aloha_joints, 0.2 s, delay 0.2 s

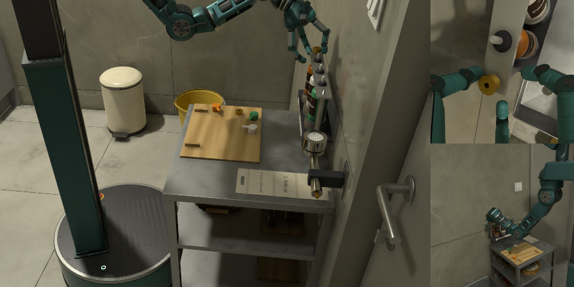R joints 7 30 89 -37 -60 -145, 652 -170 219, 36 -32 -88, -66 58 -48, 58, tips 0 -37 152, 32 18 152, -32 19 153. Torso joints 736. Base. Camera 53 -1251 773, 21 77 -60, 97 -26 1
[0.125, 0.521, 1.554, -0.647, -1.052, -2.538, 0.39, 0.000, -0.037, 0.152, 0.032, 0.018, 0.152, -0.032, 0.019, 0.153, 0.736, 0.000, 0.000, 0.000]

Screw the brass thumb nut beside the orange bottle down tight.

[0.130, 0.498, 1.606, -0.630, -1.081, -2.566, 0.39, 0.000, -0.038, 0.152, 0.032, 0.018, 0.153, -0.032, 0.019, 0.152, 0.736, 0.000, 0.000, 0.000]
